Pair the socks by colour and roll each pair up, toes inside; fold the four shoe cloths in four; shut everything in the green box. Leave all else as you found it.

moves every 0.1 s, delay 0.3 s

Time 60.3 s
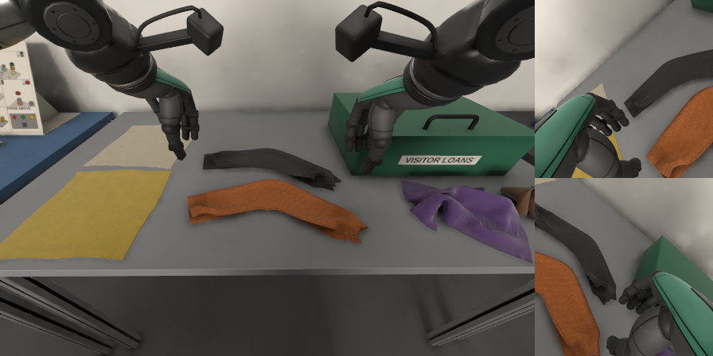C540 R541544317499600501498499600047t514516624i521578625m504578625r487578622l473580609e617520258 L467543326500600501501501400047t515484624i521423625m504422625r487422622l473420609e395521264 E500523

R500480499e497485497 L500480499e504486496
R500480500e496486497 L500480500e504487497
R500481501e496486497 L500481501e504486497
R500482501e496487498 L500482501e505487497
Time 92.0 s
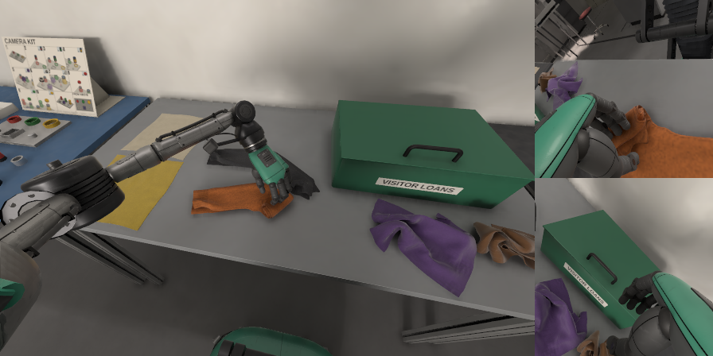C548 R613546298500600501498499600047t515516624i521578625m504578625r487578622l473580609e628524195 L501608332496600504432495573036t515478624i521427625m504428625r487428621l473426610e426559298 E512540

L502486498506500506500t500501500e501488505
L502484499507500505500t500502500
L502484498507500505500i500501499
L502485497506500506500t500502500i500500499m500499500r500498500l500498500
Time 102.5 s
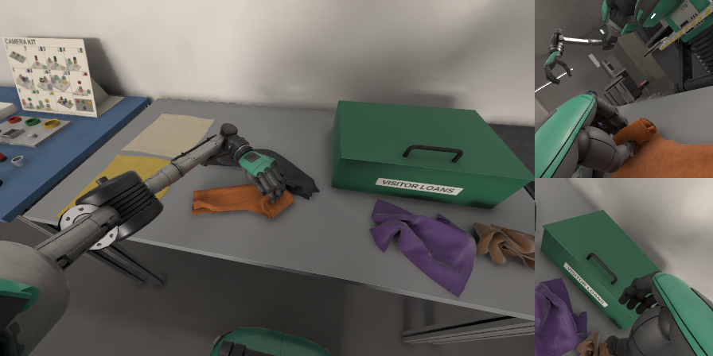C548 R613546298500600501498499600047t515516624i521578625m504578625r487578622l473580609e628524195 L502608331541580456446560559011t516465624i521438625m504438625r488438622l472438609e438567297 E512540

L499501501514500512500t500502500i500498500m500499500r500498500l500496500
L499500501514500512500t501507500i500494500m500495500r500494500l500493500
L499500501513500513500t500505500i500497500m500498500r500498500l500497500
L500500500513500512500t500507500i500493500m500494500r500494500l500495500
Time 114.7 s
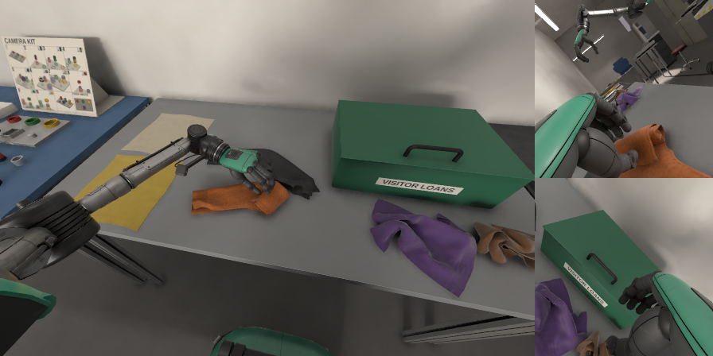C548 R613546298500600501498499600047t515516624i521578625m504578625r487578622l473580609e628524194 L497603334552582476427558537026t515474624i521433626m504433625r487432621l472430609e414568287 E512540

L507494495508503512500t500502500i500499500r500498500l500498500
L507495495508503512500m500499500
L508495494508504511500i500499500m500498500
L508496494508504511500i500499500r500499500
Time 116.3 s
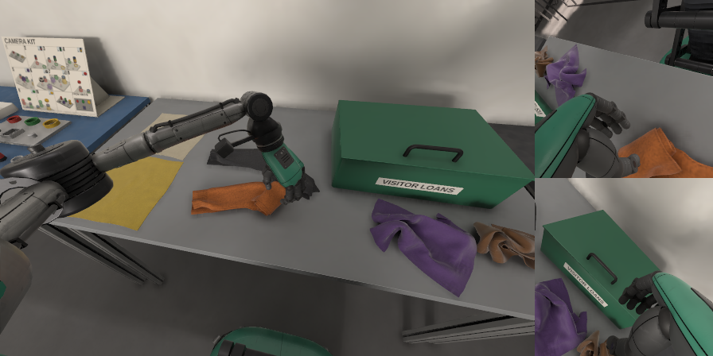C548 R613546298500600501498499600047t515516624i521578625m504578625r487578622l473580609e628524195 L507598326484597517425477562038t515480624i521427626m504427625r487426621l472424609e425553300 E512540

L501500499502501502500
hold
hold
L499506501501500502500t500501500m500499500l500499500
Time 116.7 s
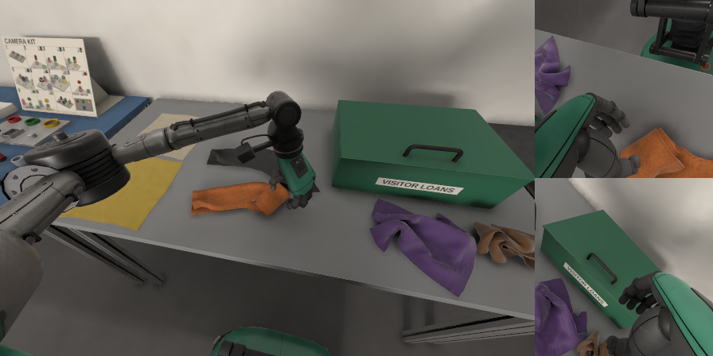C548 R613546298500600501498499600047t515516624i521578625m504578625r487578622l473580609e628524195 L509598324471592527433460562040t515481624i521425626m504426625r487425621l472424609e431551303 E512540

L497513502503500504500t500502500i500499500m500498500r500499500l500498500
L496516502505500505500
L496515502505500505500t500502500i500498500m500498500r500498500l501498500
L496515502505500505500m500499500
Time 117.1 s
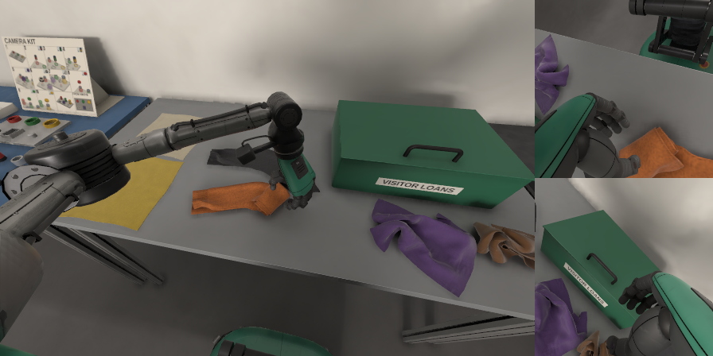C548 R613546298500600501498499600047t515516624i521578625m504578625r487578622l473580609e628524195 L509600325469590529434457562040t515481624i521425626m504425625r487425621l472423609e432551303 E512540

L496514502504500504500t500499500i500501500m500501500r500501500l500501500
L497510502499500498500i500501500r500501500
L497506502493500492500t500497500i500503500m500503500r500503500l500502500
L497504502490500489500t500495500i500503500m500501500r500506500l500506500
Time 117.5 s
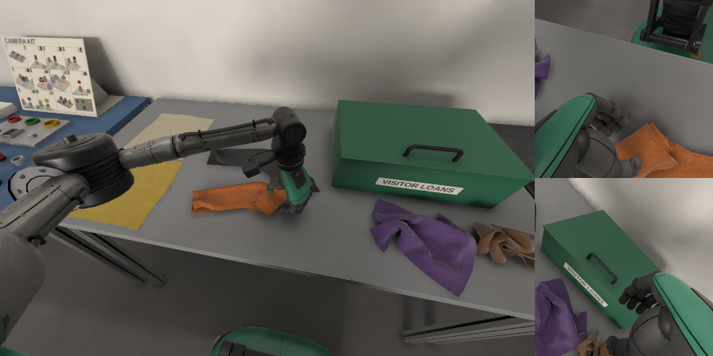C548 R613546298500600501498499600047t515516624i521578625m504578625r487578622l473580609e628524195 L507606326463586535437449559044t515483624i521424626m504423625r487423621l473421609e433552303 E512540

L497504502489500489500t500499500m500502500r500502500l500502500
L497504503489500489500t500497500i500503500r500505500l500505500
L497504503491500490500t501492499i500506499m500504499r500505500l500505500
Lt501485497i500508498m500505499
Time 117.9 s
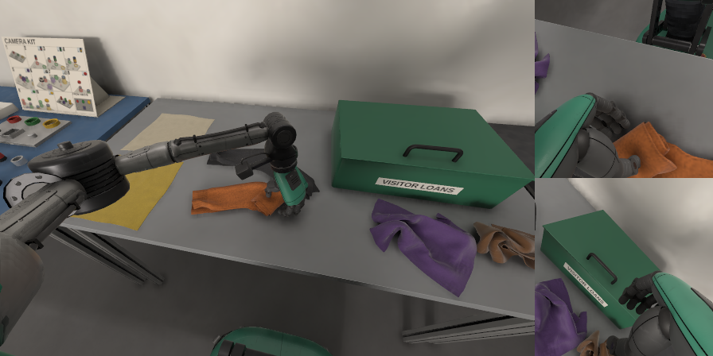C548 R613546298500600501498499600047t515516624i521578625m504578625r487578622l473580609e628524194 L506609327470591528433459562039t515480624i521426626m504426625r487426621l472424609e430555301 E512540

L498502501500500501500t501485497i500508498m500505499r500504500l500504500
L499502501503500503500t501484496i499508498m500505499r500503500l500503500e501495503
L499502501503500504500t501487496i499506499m500505499r500503500l500503500
L498501501503500504500t501489497i500506499m500505499r500503500l500503500
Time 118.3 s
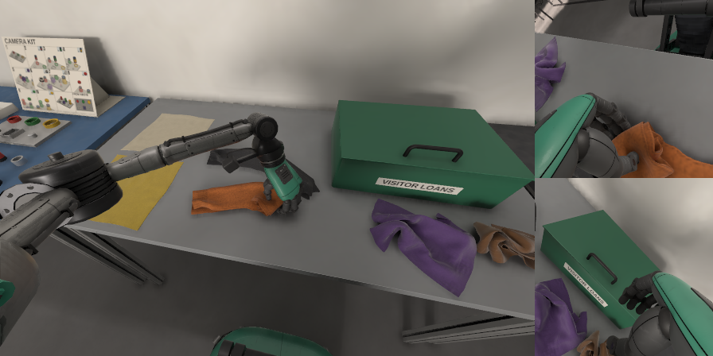C548 R613546298500600501498499600047t515516624i521578625m504578625r487578622l473580609e628524194 L506611327482597517429475566024t515472623i521434624m504430625r487433621l472430609e427557299 E512540

L498501501503500504500t501491497r500503500l500503500
L499502501504500504500t501491498i500505499m500503500r500503500l500503500
L499502501504500503500i500505499m500503500r500503500l500503500
L498501501t501491498i499506499m500503500r500503500
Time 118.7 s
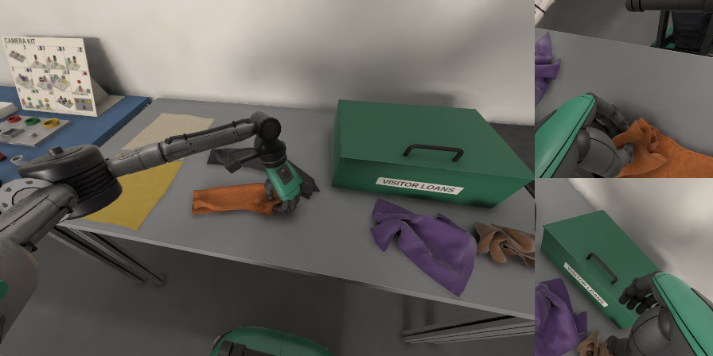C548 R613545298500600501498499600047t515516624i521578625m504578625r487578622l473580609e628524195 L505611328478595521430469565011t515463621i521440623m504435624r487436621l472434609e427555300 E512540

L498501501499500500500t501491497i499507498m500504499r500503500l501503500
L498501501t501490497
L498501501499500499500i500508498m500504500r500502500l500503500
L498500501499500499500
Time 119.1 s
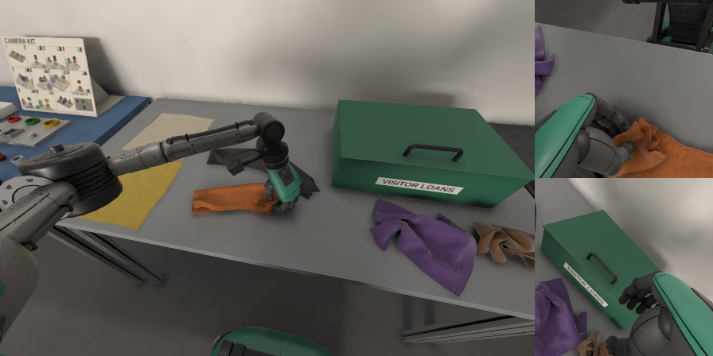C548 R613545298500600501498499600047t515516624i521578625m504578625r487578622l473580609e628524195 L504611329474593525431464563007t515461621i521440624m504438624r487439622l472437609e427555300 E512540

L499500501499500499500t502489496i500509498m500504499r500502500
L499501501t502488496r500503500l500502500
Li500509497m501504499
hold
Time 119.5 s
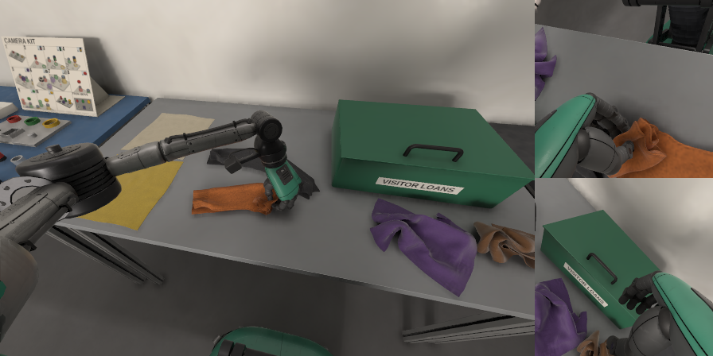C548 R613545298500600501498499600047t515516624i521578625m504578625r487578622l473580609e628524195 L504610329476594524431466564006t515461622i521441624m504439625r487442622l472441609e427555300 E512540

Lt501487496i499510497m500505499l500501500
Lt501487495i499510497r500502500
Ll500501500
Lt501486495i500511497m501505498l500502500
hold
Lr501501500
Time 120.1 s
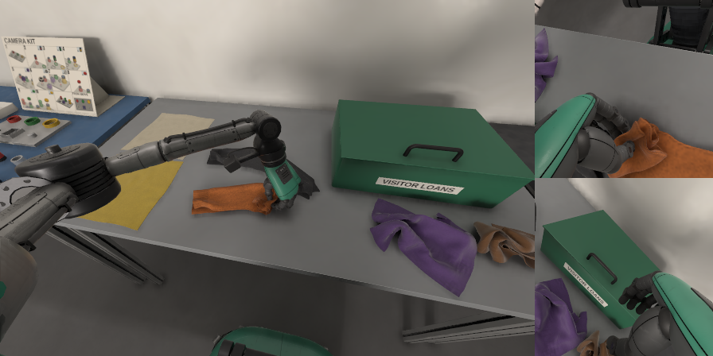C548 R613545298500600501498499600047t515516624i521578625m504578625r487578622l473580609e628524195 L504610329476594523431467564005t516461623i521441625m504441625r487445622l472443609e427555300 E512540

Lt501485494i499511496m500505498r501502500
hold
Lt501484494
Lm500505498
L499500500499499498500i499512496l501501500
L498496501497496494500
L496493502495494490500
L495492503494493488500m500505498r500501499
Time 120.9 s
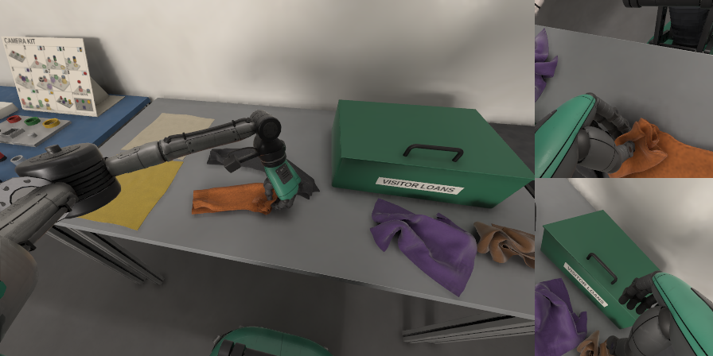C548 R613545298500600501498499600047t515516624i521578625m504578625r487578622l473580609e628524195 L504610329477594523431467564004t516461623i521442626m504442625r488447622l472445609e426555300 E512540

L495492503494493487500
L495492504494493488500
L494493504494493488500m501505498r500501500
L494493504494493488500
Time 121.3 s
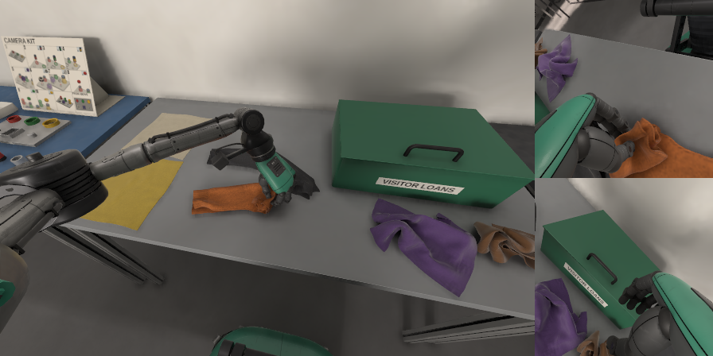C548 R613545298500600501498499600047t515516624i521578625m504578625r487578622l473580609e628524194 L503607329489598514421483559004t516461623i521441626m504442625r488447622l473446609e421556297 E512540

L493494503495493488500
L492495504495493488500
L491496504494493488500
L491497504494492488500
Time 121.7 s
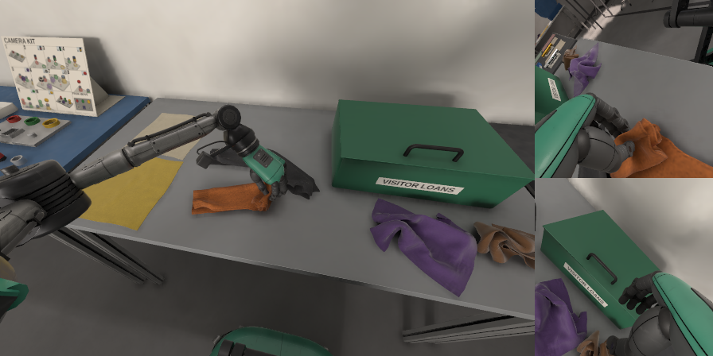C548 R613545298500600501498499600047t515516624i521578625m504578625r487578622l473580609e628524194 L501604331506600505414503552004t516461623i521441626m504442625r488447622l473446609e415558293 E512540

L490498504494492488500
L490499504495493488500
L490500504495493488500
L490501503494493488500e490503488
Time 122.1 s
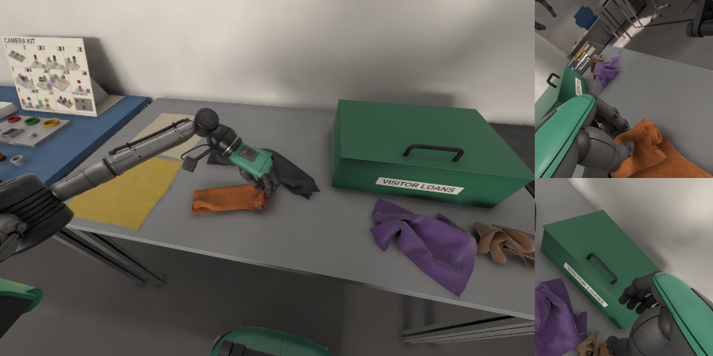C548 R613545298500600501498499600047t515516624i521578625m504578625r487578622l473580609e628524194 L498602332524597499411522541004t515460623i521441626m504442625r488447622l473446609e408560288 E512540

L490502503494493488500
L490503503494493488500
L490505501494493488500
L490505501495493488500
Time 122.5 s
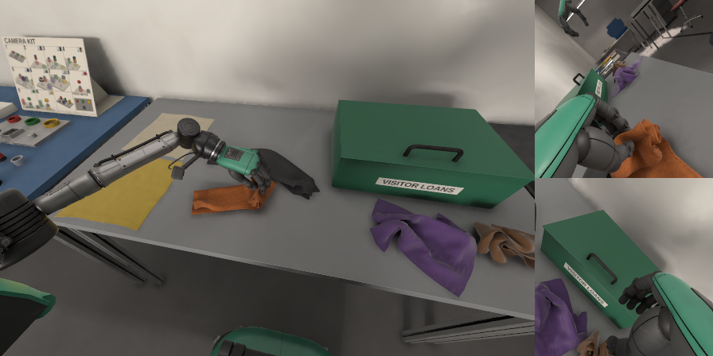C548 R613546298500600501498499600047t515516624i521578625m504578625r487578622l473580609e628524194 L494602334544590495414543527003t515460623i521441626m504442625r488447622l473446609e403563281 E512540

L491505501495493488500
L492506501494493488500
L493506501495494490500
L496504500498497494500
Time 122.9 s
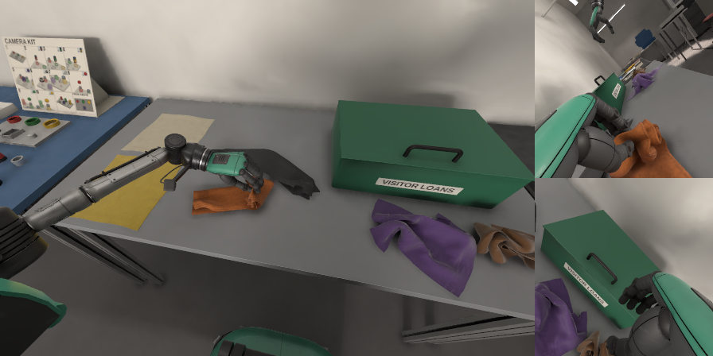C548 R613546298500600501498499600047t515516624i521578625m504578625r487578622l473580609e628524194 L490604335558581493420558516003t515460623i521441626m504442625r488447622l473446609e401566277 E512540

L499501500
hold
Ll500501500
hold
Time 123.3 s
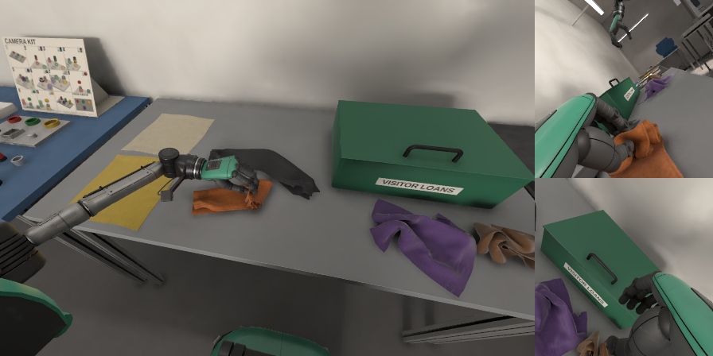C548 R613546298500600501498499600047t515516624i521578625m504578625r487578622l473580609e628524195 L488605335568573493427568508003t515460623i521441626m504442625r488447622l473446609e400570273 E512540

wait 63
L497499499499498499500
L494499499499496499500
L492499498500495498500
L492500498500495498500
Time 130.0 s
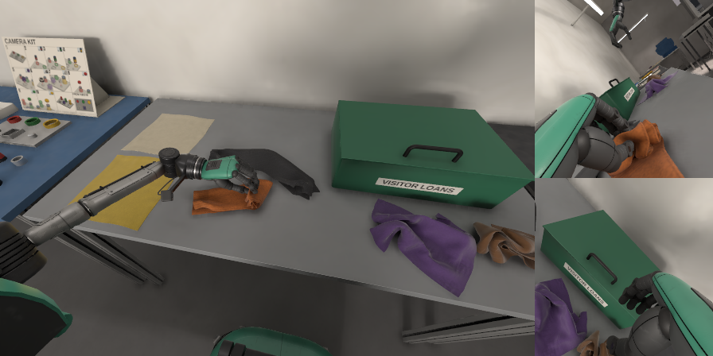C548 R613546298500600501498499600047t515516624i521578625m504578625r487578622l473580609e628524195 L488605335568573493427568508003t515460623i521441626m504442625r488447622l473447609e400570273 E512540

L492501499500495498500
L492502499500495498500e495504488
L492502499500495498500e496506487
L493502499500495499500m500506498e496504489
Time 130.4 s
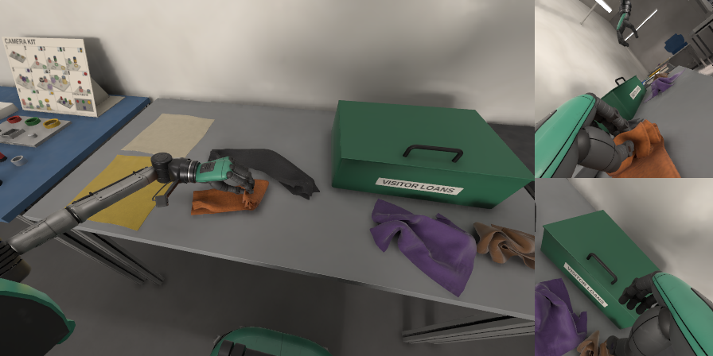C548 R613546298500600501498499600047t515516624i521578625m504578625r487578622l473580609e628524195 L485605335570571498429570502003t515460623i521441626m504442625r488447622l473447609e397569269 E512540

L495502500500497503500t502490497i500509497m500504499r500499500l499497500
L497502500500499507500t501500500i500503498m500500499r500495500l500494500
L498502500500500511500t500508501i500496499m500496499r500492499l500493500
L498502499499500514500t500506501i500498499m500498499r500494500l500494500
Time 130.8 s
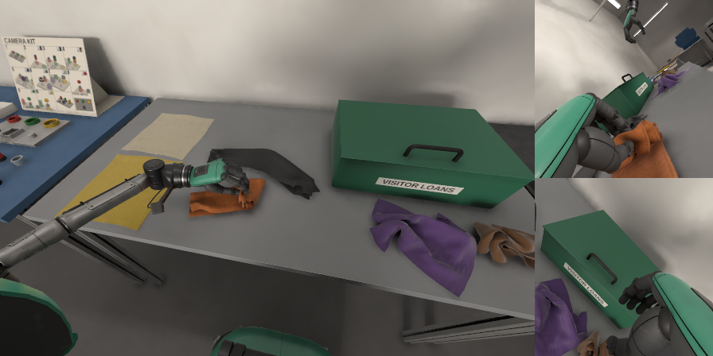C548 R613545298500600501498499600047t515516624i521578625m504578625r487578622l473580609e628524194 L482606334571570503430571497003t515460623i521441626m504442626r488447622l473447609e395570264 E512540

L497501500499500517500t500511501i500493500m500493500r500491500l500493500
L497500500499500518500t500507501i500495500m500497500r500495500l500494500
L497499500500500518500t500507500i500491500m500494500r500493500l500492500
L497499501500500518500t500502500i500495500m500498500r500497500l500495500
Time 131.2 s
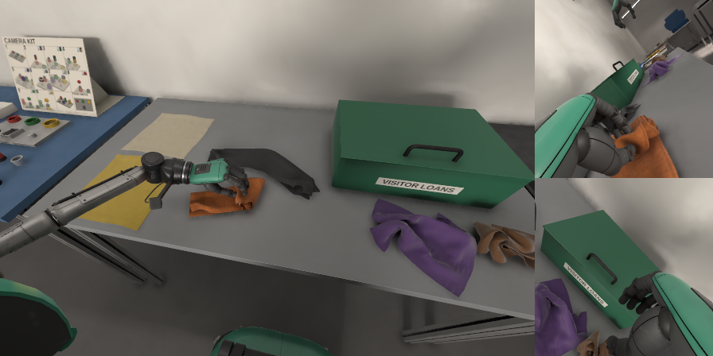C548 R613546298500600501498499600047t515516624i521578625m504578625r487578622l473580609e628524194 L481607334557582502418557496013t515466624i521439625m504439625r488440622l472439609e393566265 E512540

L498499501500500519500t500504500i500492500m500495500r500494500l500494500
L498499500499500519500i500495500r500496500
L499499499499500519500t500505500i500493500m500494500r500494500l500495500
L499500500499500518500i500496500m500495500r500497500
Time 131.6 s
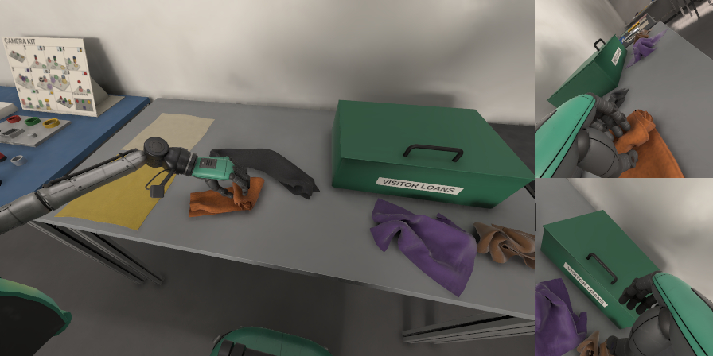C548 R613546298500600501498499600047t515516624i521578625m504578625r487578622l473580609e628524195 L478608335529596502404529496028t515474624i521429625m504432625r488432622l472430609e391558270 E512540

L500499500499500519500t500505500i500495500m499493500r500495500l500495500
L501499500499500519500
L502498500500501518500
L503497500500501516500t501502500l500499500e514497517
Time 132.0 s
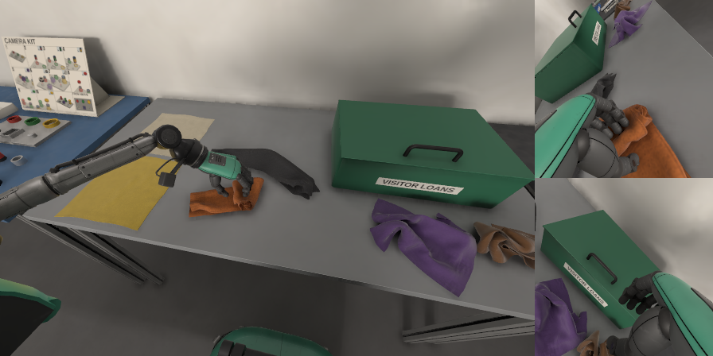C548 R613546298500600501498499600047t515516624i521578625m504578625r487578622l473580609e628524195 L477608334506600500400506495039t514478624i521423625m504425625r488427622l472425609e393556275 E512540

L502493500500500511500i500501500
L501488501500500507500l500499500
L501485500499500505500i500502500m501500500
L502483500500500505500t500498500i500500501m501499500r500501500l500501500
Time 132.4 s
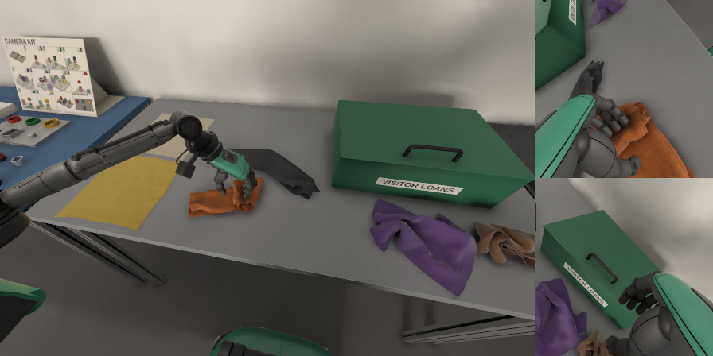C548 R613546298500600501498499600047t515516624i521578625m504578625r487578622l473580609e628524195 L477606334481598500402481496045t515482624i521420625m503422625r488424622l472422609e399555282 E512540

L502484500500500505500t500494499i500502500m500501500r500502500l500503500
L504485500500500505500t500502500i500501500r500498500l500499500
L511490500500500506500
L519495500499500508500l500496500
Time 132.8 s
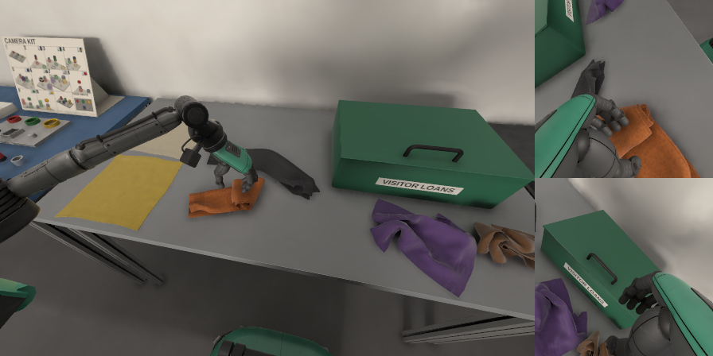C548 R613546298500600501498499600047t515516624i521578625m504578625r487578622l473580609e628524194 L477600334473596500404473496045t515481624i521421625m504421625r488424622l472422609e401554285 E512540

L523498501499500509500
L525499501500500509500t500502500i500499500m500499500r500499500
L524499501500500509500r500499500
L522498501500500508500
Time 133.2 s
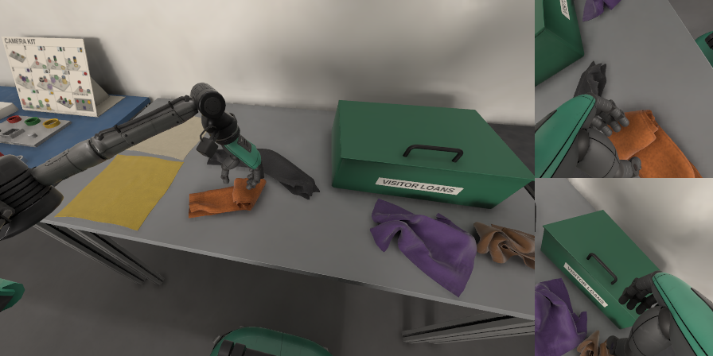C548 R613546298500600501498499600047t515516624i521578625m504578625r487578622l473580609e628524195 L483596334463593498407463496046t515483624i521423625m504423625r488422622l472420610e408553291 E512540

L514499500
hold
hold
L499499500500500500500
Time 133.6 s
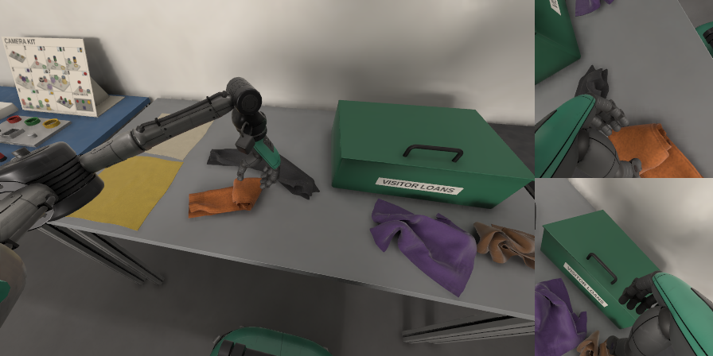C548 R613546298500600501498499600047t515516624i521578625m504578625r487578622l473580609e628524194 L492596335452588498412452496048t515485624i521422625m504422625r488422622l472420610e420553298 E512540

hold
L501501500t500501500i500498500m500498500r500498500l500498500
L501507500500502501500
L501514500500503501500t500503500i500497500m500497500r500497500l500497500
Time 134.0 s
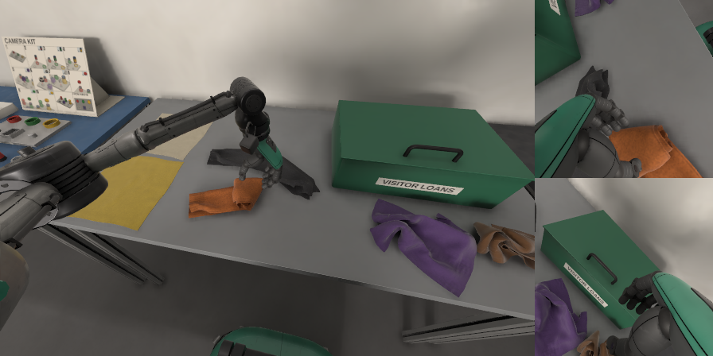C548 R613546298500600501498499600047t515516624i521578625m504578625r487578622l473580609e628524195 L492596335452588498412452496048t515485624i521422625m504422625r488422622l472420610e422553299 E512540

L501517500500504501500
L501518501500504501500t500503500i500498500r500498500l500498500
L501517501500504501500i500498500m500498500r500498500l501498500e502502500
L501516500500503500500t500500501i500501500m501500500r500501500l501500500
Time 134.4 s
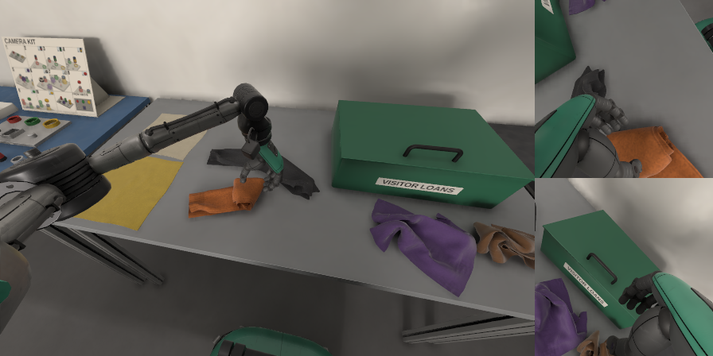C548 R613546298500600501498499600047t515516624i521578625m504578625r487578622l473580609e628524195 L493600335451587499413451499052t515486624i521419625m504419625r488419622l472417610e422554299 E512540

L499511500501502495500t500499500i500501500r500501500
L498508499500501490500t500497500i500503500m500503500r500503500
L496505500499500487500t500496499i500501500m500501500r500505500l500506500
L496505500499500486500t501491499i500504500m500502500r500505500
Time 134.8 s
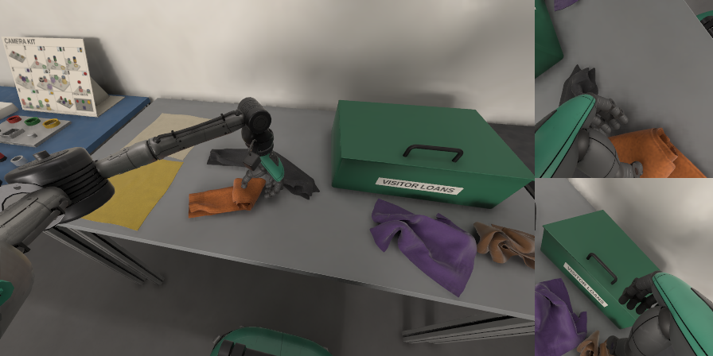C548 R613546298500600501498499600047t515516624i521578625m504578625r487578622l473580609e628524194 L493607335453588502412453503054t515488625i521419625m504418625r488418622l473416610e422557298 E512540

L496505500499500486500t501500500i500500501m500500501r500502500l500502500
L497505500500500488500t500495500i500504500m500502500r500503500l500503500
L497504500t500489499i500506499m500505499r500504500l500504500
L497503500500500501500t501480496i500510498m500507498
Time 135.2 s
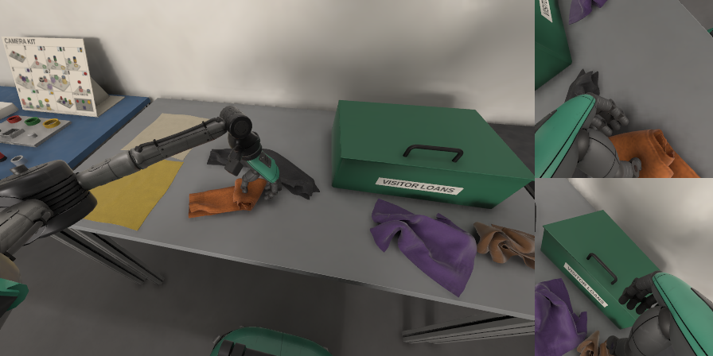C548 R613546298500600501498499600047t515516624i521578625m504578625r487578622l473580609e628524194 L492610336468595501405468504047t515483624i521421625m504420625r488423622l473421610e417559294 E512540

L498502500500500504500t501481496i500510499m500507499r500504500l500504500
L498502500500500504500t501484497i500508499m500506500r500504500l500504500
L498502499500500505500t501489498i500506499m500505500r500505500l500505500
L498502499500500505500t501490498i500506499m500505500r500505500l500505500
